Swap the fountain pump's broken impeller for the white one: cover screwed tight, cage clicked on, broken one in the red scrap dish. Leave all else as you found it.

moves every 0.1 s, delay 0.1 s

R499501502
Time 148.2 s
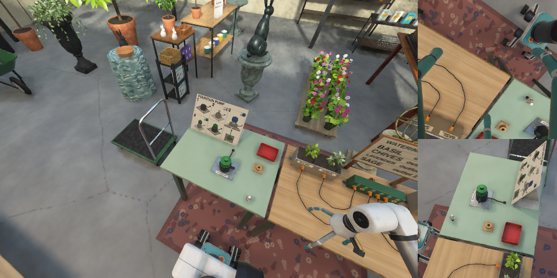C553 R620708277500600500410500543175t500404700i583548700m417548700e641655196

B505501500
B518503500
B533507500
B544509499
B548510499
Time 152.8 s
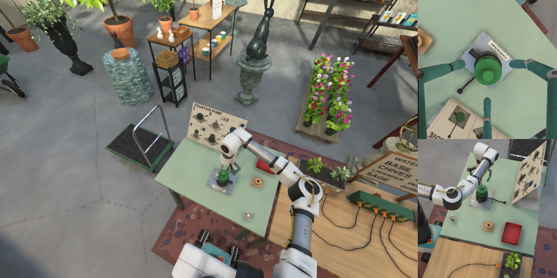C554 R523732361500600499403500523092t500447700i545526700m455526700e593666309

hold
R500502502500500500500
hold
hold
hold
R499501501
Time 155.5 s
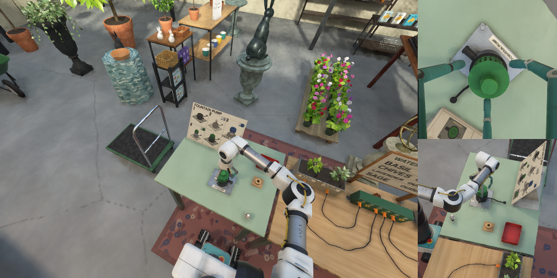C554 R523751363500600500403500523092t500447700i545526700m455526700e592675308

hold
Rt500504500i496498500m504498500
Rt500505500
Rt500505500i496498500m504498500
Rt500505500i496498500m504498500
Rt500505500i496498500m504498500
Rt500505500i496497500m504497500
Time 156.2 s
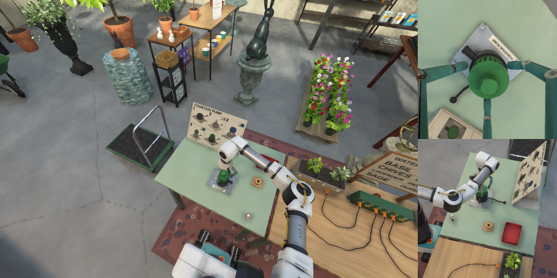C554 R523751363500600500403500523080t500454700i540523700m460523700e592675308

Rt500505500i496497500m504497500
Rt500505500i495497500m505497500
Rt500505500i495498500m505498500
R500502502t500505500i500500499m505498500
Rt500505499i493496499m507496499
Rt500523494i470483492m529483492
Rt500539487i450471480m548472480
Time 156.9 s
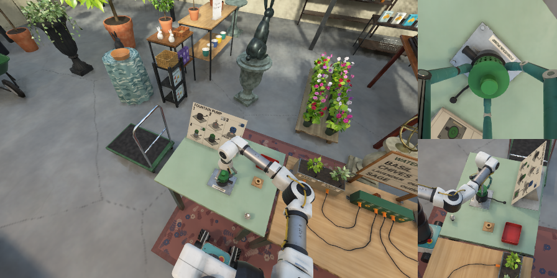C554 R523751363500600500403500523067t500462700i537521700m466520700e592675308

Rt500546483i442467473m556467473
R499500502t500544484
R498498502t500543485m556468474
R498491502
R499482502i442466474
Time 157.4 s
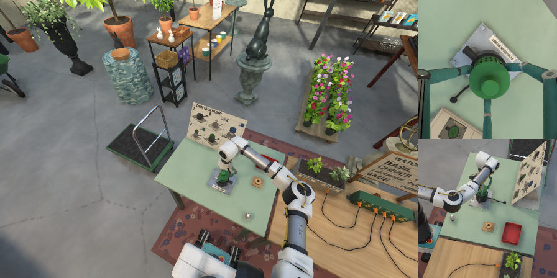C554 R523750363500600500403500523063t500465698i535521699m467520699e592675308

R498471503
R495462504
R485462509500502500500
R470475516500506500500t500542486i443466474m557468473
R456490523500511500500
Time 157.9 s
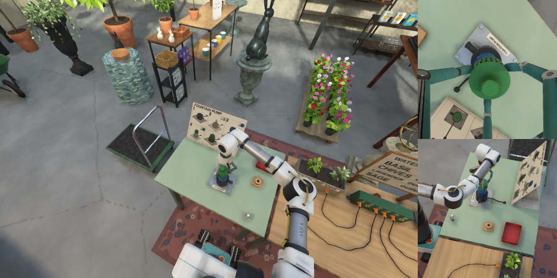C554 R520736365500600500403500525063t500465698i535521699m467520699e591669310

R448500527500513500500
R446505529500514500500
R447511528500514500500
R453520525500513500500i442468474
R465535519
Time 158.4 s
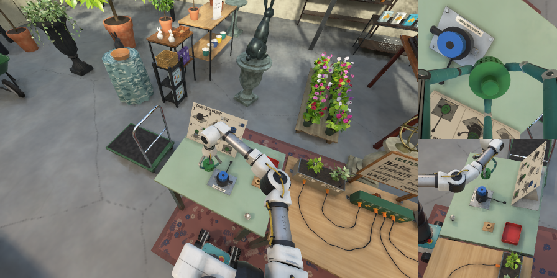C554 R497737376500600499411501545063t500466698i535521699m467520699e563667319

R478547513501504500500
R491555507
R497556503
R500554502
R500546501
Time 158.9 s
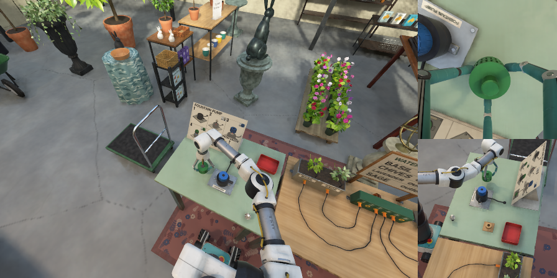C554 R492757379500600499412501548063t500466698i535521699m467520699e554675318

R500532501
R500518502
R500508502t500541486m558469473
hold
hold
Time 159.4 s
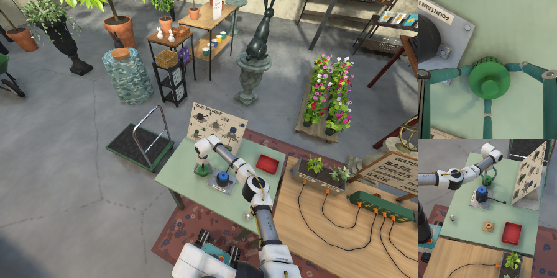C554 R491767379500600500412500548063t500466698i535521699m467520699e552682317

hold
hold
R501503501
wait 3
Rt500525494i463480489m537480488
Rt500504499i493496499m507496499
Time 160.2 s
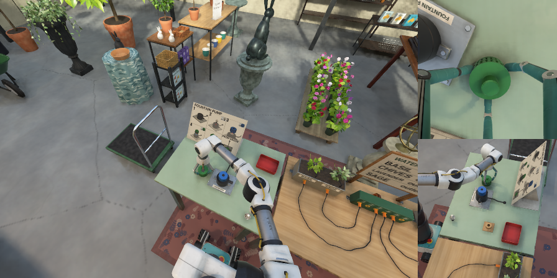C554 R491767379500600500412500548064t500465698i536522699m467521699e552682317

Rt500499500i501500500m499500500
Rt500499500i501500500m499501500
R500502502t500499500i501501500m499501500
Rt500498500i501501500m499501500
Rt500490500i506503500m494503500
Rt500490501i506503500m494502500
Ri504501500m496501500
Ri499499500
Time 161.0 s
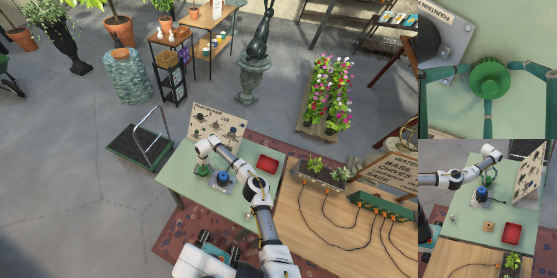C554 R491768379500600500412500548081t500455698i542525699m460524699e552682317

Ri498498500
hold
R500498502
R500488502
R500474502
R500458501
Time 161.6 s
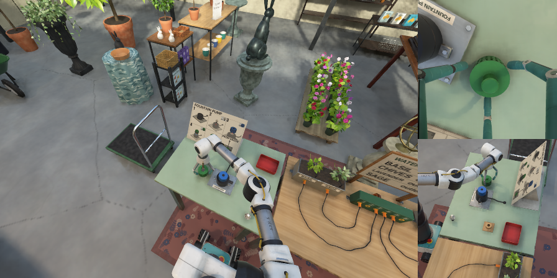C554 R491765379500600500412500548082t500453699i542524699m459524699e553681317

R503447500
R510443496
R522450490
R538466483
R550483476
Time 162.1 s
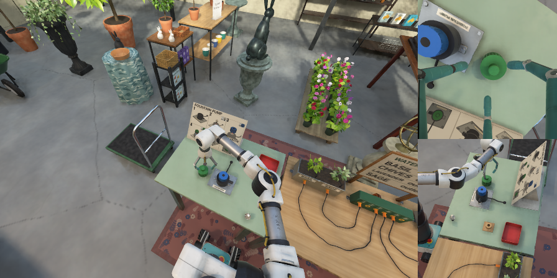C554 R496742377500600501412500548082t500453699i542524699m459524699e561670318

R557494473
R556502473
R551511475499501500500
R541522480
R525531489
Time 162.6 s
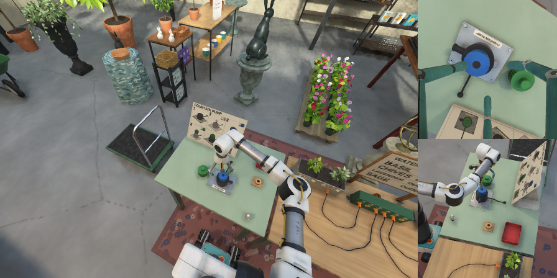C554 R519741365500600501413499549082t500453699i542524699m459524699e587670312

R510535496
R501530500
R499521502
R499511502
hold
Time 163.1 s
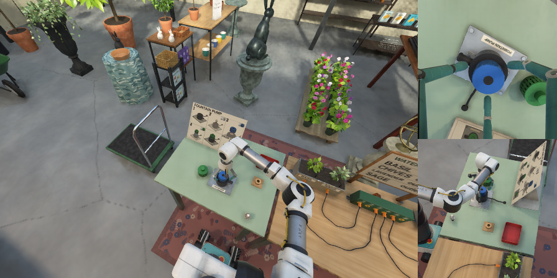C554 R523753363500600500413500549082t500453699i542524699m459524699e592676308

hold
hold
R499501501t500504500i496498500m504497500
R499501500t500505500
Ri496498500m504497500
Rt500505500i496498500m504497500
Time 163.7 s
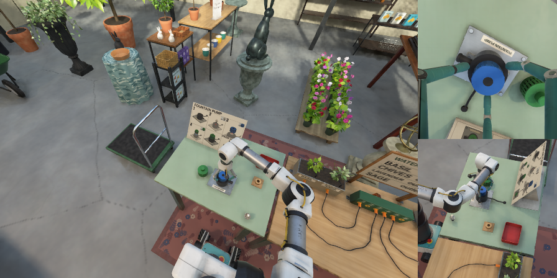C554 R523753362500600500413500549075t500457699i538522699m462522699e592676308

Rt500505500i496498500m504498500
Ri496498500m504498500
Rt500504500i496498500m504498500
Rt500504500i496497500m504498500
Rt500504500i496497500m504498500
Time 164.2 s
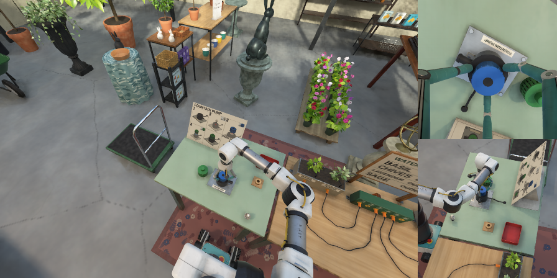C554 R523753362500600500413500549060t500464699i532519699m469518700e593676308

Rt500504500i496497500m504498500
Rt500504500i496498500m500499500
Rt500504500i499500500m499500500
Rt500506499i491495498m510494498
R499501501500496500500t500523494i470482490m532482490
R499501502500477500500t500538486i451471478m551471477
R500501502500455500500t500544482i446468472m556468471
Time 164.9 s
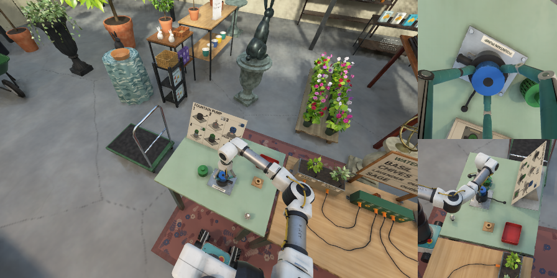C554 R523753362500600500412500548052t500469699i528516699m471517700e593676308

R500501503500440500500t500543483i449467473m558471471
R500501504500434500500i451465473
R499500504500432500500m558471472
R498500503500432500500m557469471
R498501502500432499500i447468472m556468471
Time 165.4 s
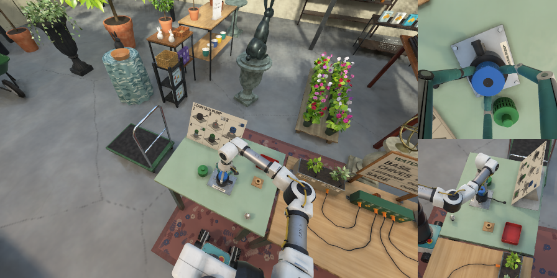C554 R523753363499600500405500468050t500471698i527516699m472517699e593674308

R498501502500432499500
R498500502500432499500
R498500502500433500500
R498501501500433500500
R498501501500433500500
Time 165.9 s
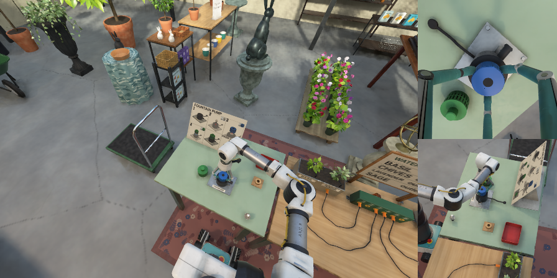C554 R523753363500600500479500402050t500470698i527516699m472517699e592672309

R498500500500432500500
R498500500500432500500
R498501500500432500500
R498501500500433500500
R499500500500433500500
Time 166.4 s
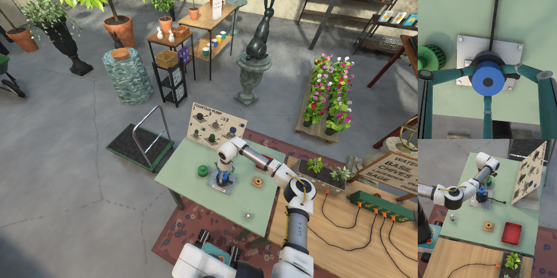C554 R522753363500600500573500432050t500470698i527516699m472517699e592670309

R499500500500433501500
R499501500500432501500
R500501500500432501500t500541484i447469472m555467471
R500500500500432500500
R500500500500433500500
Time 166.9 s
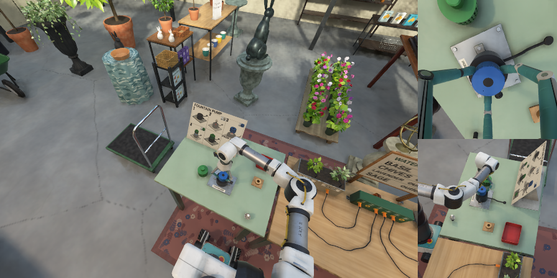C554 R522753362500600500596500528050t500470698i527516699m472517699e592668310

R500500500500433500500
R501500500499433500500
R501500501499433500500
R501500501499433500500
R501500502499433501500
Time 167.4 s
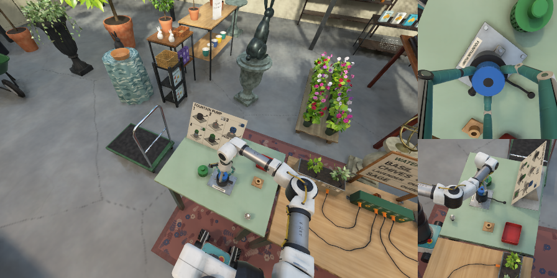C554 R523752362500600500526500597050t500471698i527516699m472517699e592667310

R501501502499436500500
R501501502500455500500
R500501502500477500500
hold
hold
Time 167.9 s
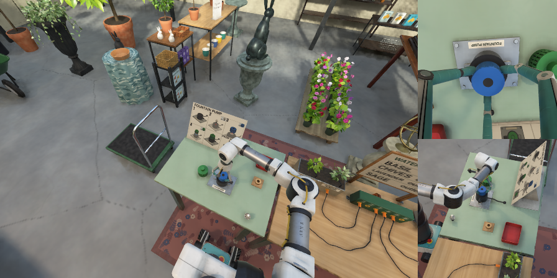C554 R523752362500600501449499586050t500470698i527516699m472517699e593666310

hold
Rt500532490i459476482m544475481
Rt500511497i485491496m516491496
Rt500499500i501500500m499500500
Rt500499500i501501500m499500500
Rt500499500i501501500m499501500
Rt500499500i501501500m499501500
Rt500495500i504502500m496502500
Rt500493501i505503500m496502500
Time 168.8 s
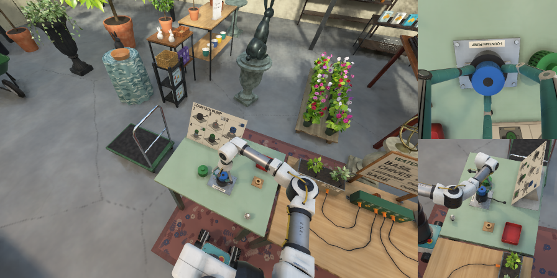C554 R523752362500600500448500586057t500467698i530518699m469518700e593666310

Rt500495501i503502500m497501500
Rm499500500
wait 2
R499501501500503500500
R499501501500521500500
R499501501500540500500
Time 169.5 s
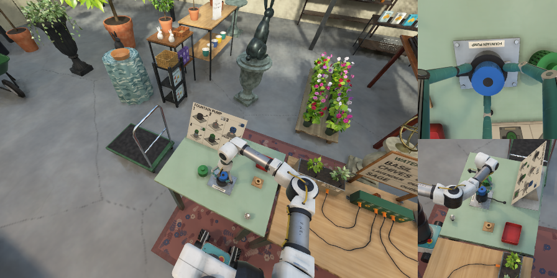C554 R523752362500600500450500587066t500461699i534520699m466520699e593666310

R499502502499554500500
R499502502499559500500
R499502502500561500500
R498501502500561500500
R498501502500560500500
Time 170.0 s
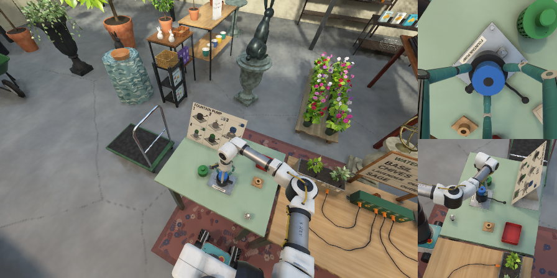C554 R523752362500600500530500595066t500461699i534520699m466520699e592667310

R499502502500560500500
R499502503500560500500
R499502502500561500500
R499501503500561500500
R499502502500561500500
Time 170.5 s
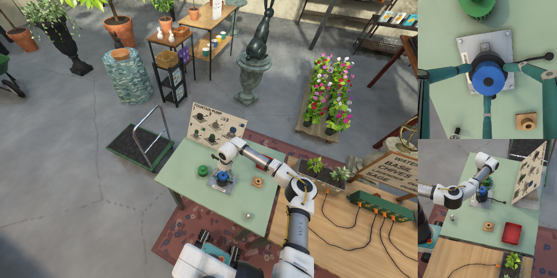C554 R522752362500600500594500533066t500461699i534520699m466520699e592668310

R500502502500560500500
R500502502499560500500
R500501502499560500500
R499502503500557500500
R499502502500540499500
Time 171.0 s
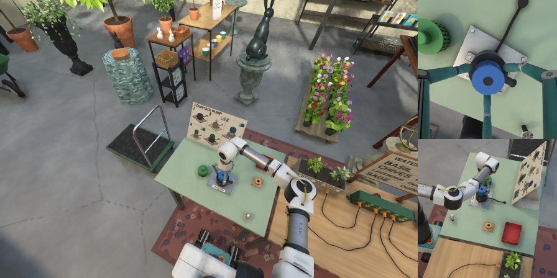C554 R522752363500600500583500445066t500461699i534520699m466520699e592670310

hold
R500501502500506500500
hold
hold
Rt500502500i498498500m503499500
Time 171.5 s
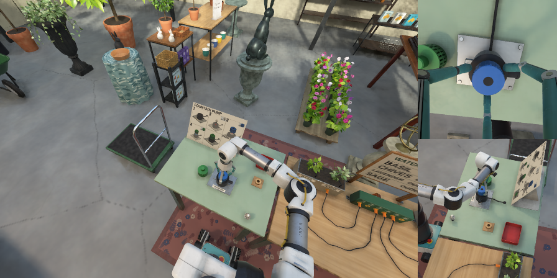C554 R523752363500600500566500425066t500461699i534520699m466520699e592670309

Rt500504500i496497500m504498500
Rt500504500m504498500
Rt500504500i496498500m504497500
Rt500504500i496498500m504497500
Rt500504500i501500500m504497500
